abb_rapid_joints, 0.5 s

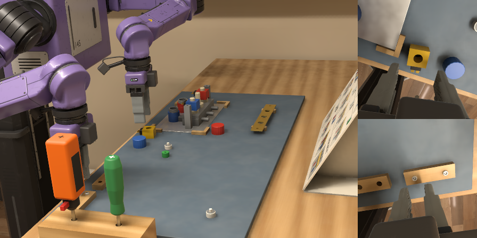R joints 137 131 47 132 -64 -135 63, 291 -454 67, 0 0 -100, -6 -100 0, 22. L joints 88 3 83 108 -63 -100 143, 307 -96 75, 0 0 -100, 12 -99 0, 52. Torso joints 741. Base. Camera 807 -1419 558, -27 90 -34, 96 27 -7
T_ROB_R: MoveAbsJ [137.4,131.3,46.6,132.3,-64.2,-135.3,62.8], vmax, fine, tool0;
T_ROB_R: g_MoveTo 21.9;
T_ROB_L: MoveAbsJ [88.3,3.3,82.6,107.5,-63.3,-100.3,142.5], vmax, fine, tool0;
T_ROB_L: g_MoveTo 52.4;
Set_torso [741.0];
Set_base [0.0,0.0,0.0];

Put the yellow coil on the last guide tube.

T_ROB_R: MoveAbsJ [137.4,131.3,46.8,132.3,-64.1,-135.3,62.9], vmax, fine, tool0;
T_ROB_L: MoveAbsJ [84.2,3.6,79.8,104.3,-68.3,-98.0,138.2], vmax, fine, tool0;
Set_base [-0.1,0.0,0.0];
